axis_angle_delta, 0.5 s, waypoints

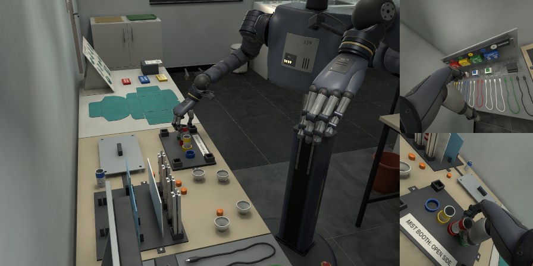R 251 -442 893, 0 0 -100, 97 -24 0, 25, tips 15 27 124, 24 66 125, 6 67 125, -10 43 56, -22 42 51. L 599 330 1325, 0 0 -100, -100 0 0, 96, tips 15 12 123, 21 -106 124, 4 -106 125, -13 -107 122, -28 -104 102. Base. Camera 1203 595 1638, -63 -62 -48, -70 71 1

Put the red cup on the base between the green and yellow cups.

right position: 0.0 0.0 -2.5; gripper: 1.0; thumb: 0.2 1.4 -0.4; index: -0.1 -0.8 -0.2; middle: 0.0 -0.7 -0.2; ring: 0.0 0.0 0.0; little: 0.0 0.0 0.0
left position: 0.0 0.0 0.0
base: 0.0 0.0 0.0
